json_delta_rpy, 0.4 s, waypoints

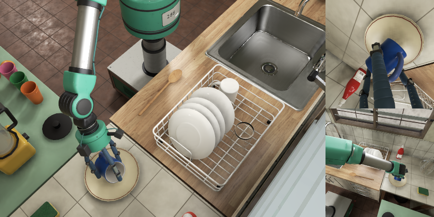R 586 -829 79, 45 -15 -88, -88 7 -47, 89. Camera 965 -937 1075, -36 36 -86, 75 66 -3

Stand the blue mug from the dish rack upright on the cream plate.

{"arm": {"position": {"x": -2.7, "y": -0.7, "z": 8.7}, "rotation": {"roll": -0.5, "pitch": -17.7, "yaw": 1.3}, "grip": 0.47}}
